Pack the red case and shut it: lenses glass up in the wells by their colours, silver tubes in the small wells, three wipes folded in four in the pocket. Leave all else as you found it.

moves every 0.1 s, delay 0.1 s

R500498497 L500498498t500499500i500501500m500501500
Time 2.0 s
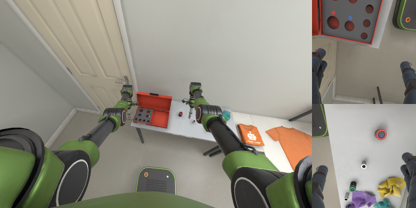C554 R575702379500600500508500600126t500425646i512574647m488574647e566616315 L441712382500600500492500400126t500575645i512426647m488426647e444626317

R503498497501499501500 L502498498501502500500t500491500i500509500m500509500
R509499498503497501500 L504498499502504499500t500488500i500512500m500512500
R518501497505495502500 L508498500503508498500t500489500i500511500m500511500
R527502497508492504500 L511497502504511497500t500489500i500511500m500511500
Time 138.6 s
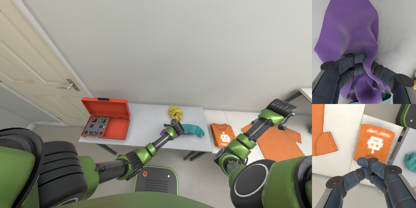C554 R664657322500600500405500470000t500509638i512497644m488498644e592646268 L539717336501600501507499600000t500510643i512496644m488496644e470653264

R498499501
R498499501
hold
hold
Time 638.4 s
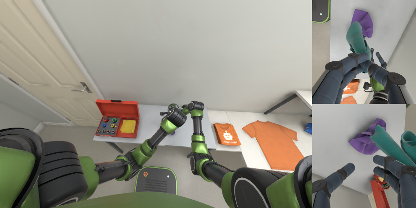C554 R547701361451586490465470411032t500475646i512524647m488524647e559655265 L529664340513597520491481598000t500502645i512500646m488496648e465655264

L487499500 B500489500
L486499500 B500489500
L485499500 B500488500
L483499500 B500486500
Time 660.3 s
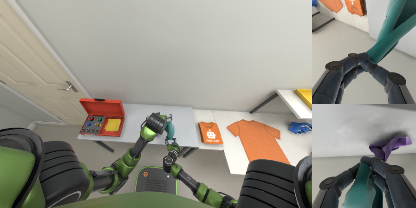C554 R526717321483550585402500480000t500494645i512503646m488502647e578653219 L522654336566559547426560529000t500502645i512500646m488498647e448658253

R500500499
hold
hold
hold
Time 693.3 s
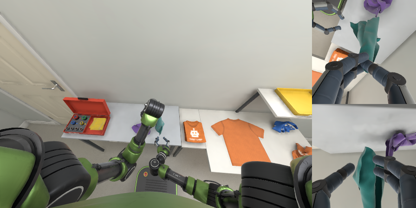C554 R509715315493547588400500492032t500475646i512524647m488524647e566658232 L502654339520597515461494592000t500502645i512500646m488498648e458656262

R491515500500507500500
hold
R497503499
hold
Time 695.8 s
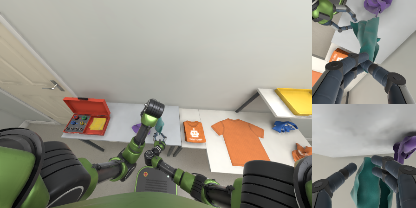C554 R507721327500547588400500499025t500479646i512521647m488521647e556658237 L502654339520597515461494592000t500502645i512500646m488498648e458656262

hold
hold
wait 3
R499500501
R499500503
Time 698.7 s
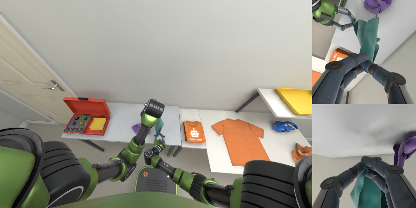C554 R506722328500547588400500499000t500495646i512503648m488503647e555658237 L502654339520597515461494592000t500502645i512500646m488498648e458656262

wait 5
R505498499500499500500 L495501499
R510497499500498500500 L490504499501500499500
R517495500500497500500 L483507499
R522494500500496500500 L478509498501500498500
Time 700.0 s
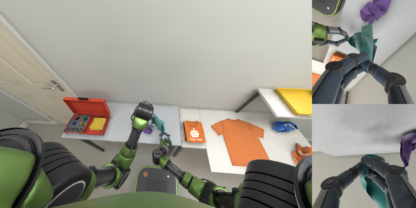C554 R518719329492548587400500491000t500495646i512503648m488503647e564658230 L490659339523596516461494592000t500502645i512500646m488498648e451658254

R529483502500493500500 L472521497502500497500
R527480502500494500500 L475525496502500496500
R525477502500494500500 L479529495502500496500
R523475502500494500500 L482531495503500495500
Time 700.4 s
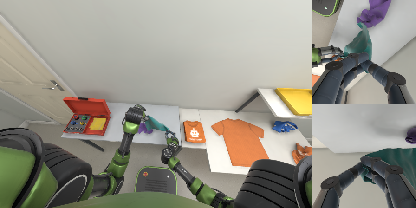C554 R528713330485549586401500483000t500495646i512503647m488503647e571655220 L480667338528594518461494592000t500502645i512500646m488498648e445658244

R521473503500494500500 L484532494503500495500
R520472504500495500500 L485532494503500495500
R518471504500495500500 L486533493502500496500
R515470504500495500500 L489533493502500496500
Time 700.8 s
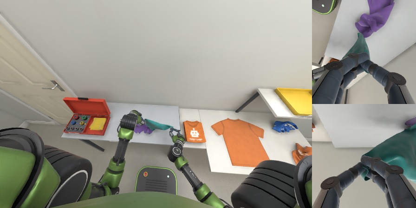C553 R536702332478550584403500475000t500495646i512503647m488503647e572652208 L474680337534592521461493592000t500503645i512500646m488498648e441657229

R511469504500495500500 L493534491503499495500
R507468505501495500500 L498534491503498495500
R503467505501495500500 L501534489503497495500
R500468505501495500500 L503534489503498495500
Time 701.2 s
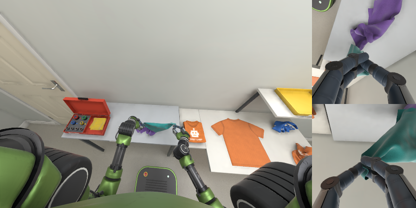C553 R539691334472550582405500469000t500495646i512503647m488503647e569651203 L473693334539589524459493591000t500503645i512500646m488498648e440655221

R498469506500495500500 L505534488503498495500
R497470506500495500500 L507533488503498495500
R495472506500495500500 L510532488503498494500
R494474506501496500500 L513531487503498494500
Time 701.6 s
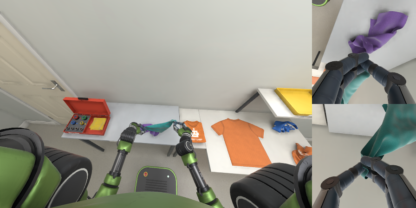C553 R538680336467550580407500463000t500495646i512503647m488503647e567651203 L475705330544585528456493590000t500503645i512500646m488498648e438653215

R492478506501496500500 L516529487503498494500
R490480506500496500500 L519526487503498495500
R490484505500496500500 L519523488503498495500
R491487504500497500500 L517519489503498496500
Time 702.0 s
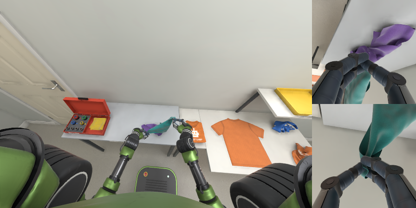C553 R535673338464550579409500458000t500495646i512503647m488503647e566652206 L482715326549581533453493588000t500503645i512500646m488498648e433651213

R493490503500497500500 L512515492502499497500
R494492502 L509510494
L505505497501500498500
hold
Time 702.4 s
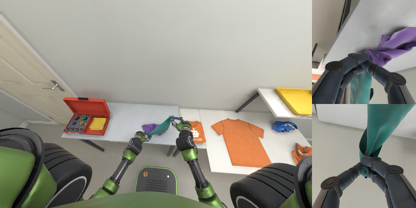C553 R533670339462550578410500456000t500495646i512503647m488503647e566653207 L485719323550579534452492588000t500503645i512500646m488498648e431651214

hold
L500500499500500500500
hold
hold
hold
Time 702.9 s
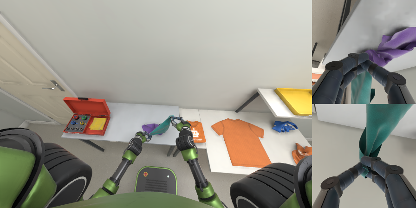C553 R532670339462550578410500456000t500495646i512503647m488503647e566653207 L486719323551579535452492588000t500503645i512500646m488498648e430651214

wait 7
Li500515492
Lt500488492i500507495m500510493
Lt500506499i500491500m500493498
Lt500519501i500485500m500485499
Lt500522502i500480501m500479500
Lt500519501i500483501m500481500
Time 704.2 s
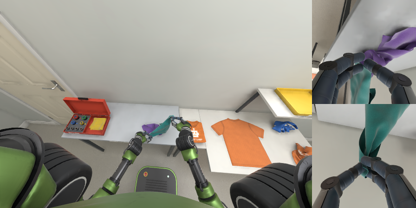C553 R532670339462550578410500456000t500495646i512503647m488503647e566653207 L486719323551579535452492588014t500517645i512487646m488486646e430651214

Lt500508500m500490500
hold
hold
hold
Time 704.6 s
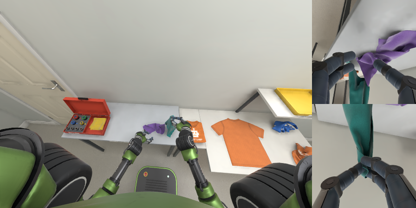C553 R532670339462550578410500456000t500495646i512503647m488503647e566653207 L486719323551579535452492588032t500525645i512476646m488476646e430651214

hold
hold
hold
hold
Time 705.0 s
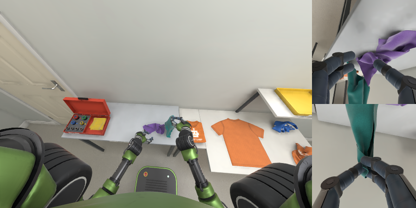C553 R532670339462550578410500456000t500495646i512503647m488503647e566653207 L486719323551579535452492588032t500525645i512476646m488476646e430651214

hold
hold
L501500500
hold
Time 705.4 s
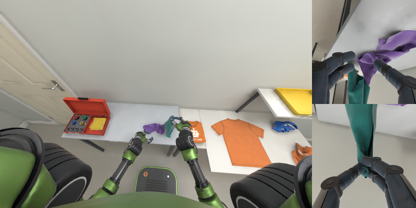C553 R532670339462550578410500456000t500495646i512503647m488503647e566653207 L486719323551579535452492588032t500525645i512476646m488476646e430651214

hold
L500500500
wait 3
R500495501 L497499497500498499500
R500491503 L494498495501496499500
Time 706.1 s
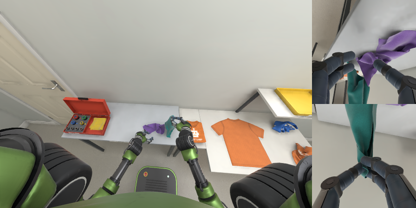C553 R532670339462550578410500456000t500495646i512503647m488503647e566653207 L486719323551578535452492587032t500525645i512476646m488476646e430651214

R500484505 L489497491501493497500
R500479506 L485497488502491496500
R500474507 L482497486502489495500
R500472508 L481496485503488495500
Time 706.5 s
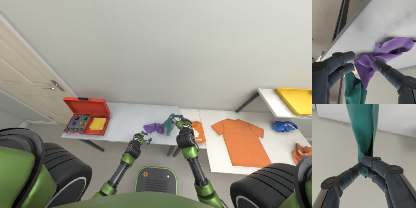C553 R532664341462550578410500456000t500495646i512503647m488503647e565654209 L482718320551576541444493583032t500525645i512476646m488476646e429650210

R501470509 L482496485503488494500
R501469510 L484497486503488494500
R502470510 L487497488504489493500
R502470510 L490497490506490493500
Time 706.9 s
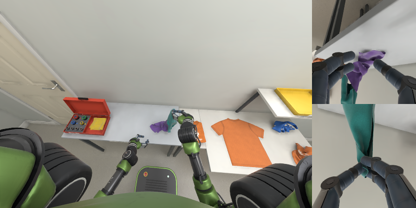C553 R533652345462550578410500456000t500495646i512503647m488503647e562656217 L475717315549570552431495572032t500525645i512476646m488476646e424645203

R502471511 L492498492507491492500
R502471511 L494499493507492492500
R503471511 L495500494507492492500
R503471511 L496499494506492492500
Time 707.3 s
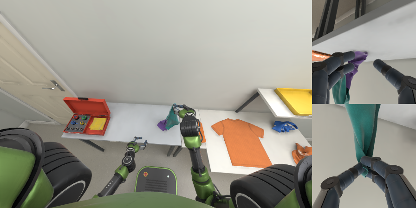C553 R534643349462550578410500456000t500495646i512503647m488503647e560657224 L473716313549562561424496565032t500525645i512476646m488476646e420643202

R503473510 L497499494506492492500
R502477509 L498499495505493493500
R502482507 L498499497504495495500
R501488504 L499499498503496497500
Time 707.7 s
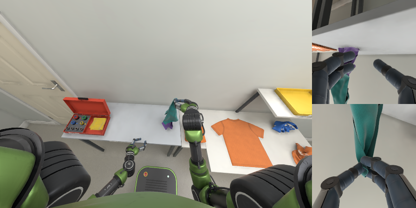C553 R534634352462550578410500456000t500495646i512503647m488503647e557658233 L472716311549552570418499558032t500525645i512476646m488476646e413642205

R501493502 L500499498502498498500
hold
hold
hold
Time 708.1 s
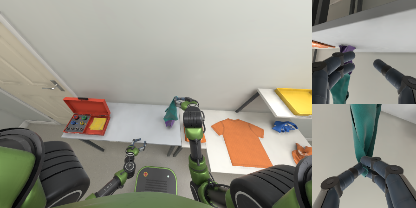C554 R535632353462550578410500456000t500495646i512503647m488503647e556658237 L471715311548550572417500556032t500525645i512476646m488476646e410642207

hold
hold
hold
hold
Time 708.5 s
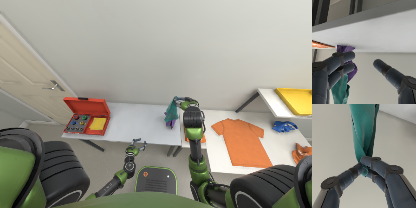C553 R535632353462550578410500456000t500495646i512503647m488503647e556658237 L471716311548550572417500556032t500525645i512476646m488476646e410642207

R500496499e500497499 L500496500e500497500
R500489499e500490499 L500489500e500490500
R500480499e500481500 L500480499e500481500
R501473499e500476502 L500472499e499475499
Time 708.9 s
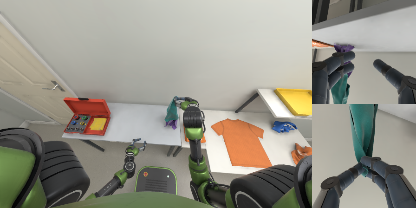C554 R536631354461550578410500455000t500495646i512503647m488503647e557658238 L472715311548550572417500555032t500525645i512476646m488476646e412642207

R501469499e499474504 L500469499e498473499
R501470499e499475503 L500470500e499474499
R500473499e500475501 L500473500e499475500
R500474499e500475500 L500475499e500475500
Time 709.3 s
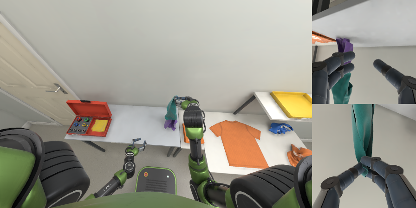C554 R535630356462550578410500456000t500495646i512503647m488503647e555660242 L471714315549550572417500556032t500525645i512476646m488476646e409643210

R500475499e500475499 L501476499e500475501
R501480499e501475495 L501481499e501477503
R501489499e501482494 L500488500e502484503
L500495500
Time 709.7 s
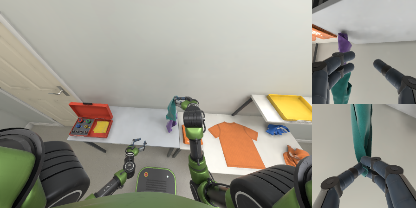C554 R535629355462550578410500456000t500495646i512503647m488503647e557656239 L472713313548550572417500555032t500525645i512476646m488476646e411639208

hold
hold
hold
hold
